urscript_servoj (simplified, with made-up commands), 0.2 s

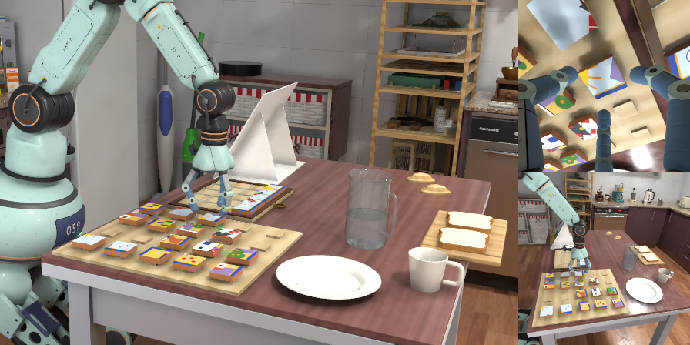R joints 8 19 110 3 40 -31, 428 -60 54, 0 0 -100, 94 35 0, 66, tips 0 -41 147, 35 21 147, -35 20 146. Torso joints 176. Base. Camera 852 -1445 527, -22 94 -26, 97 23 4
servoj([0.1369, 0.3346, 1.9244, 0.0471, 0.6959, -0.5324])
rq_move(137)
set_thumb([0.000, -0.041, 0.147])
set_index([0.035, 0.021, 0.147])
set_middle([-0.035, 0.020, 0.146])
set_torso([0.176])
set_base([0.000, 0.000, 0.0000])

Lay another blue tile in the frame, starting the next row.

servoj([0.1303, 0.3521, 1.9215, 0.0365, 0.6875, -0.4962])
rq_move(136)
set_thumb([0.000, -0.042, 0.147])
set_index([0.035, 0.020, 0.147])
